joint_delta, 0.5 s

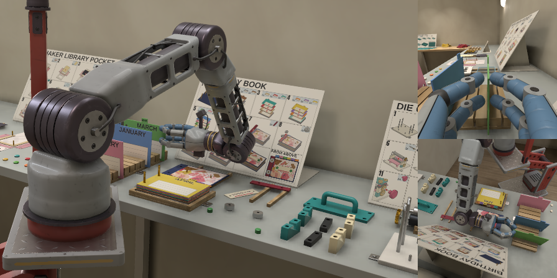R joints -45 68 80 85 90 -58, 547 615 97, -76 65 -4, 65 76 -1, 7, tips 19 -11 147, 18 11 146, -18 11 147, -18 -12 147. Torso joints 403. Base. Camera 326 -1056 557, 20 94 -27, 98 -19 6

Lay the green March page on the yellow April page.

R500499502500500498494t499504500i500493500m500496500r500505500 B500500500
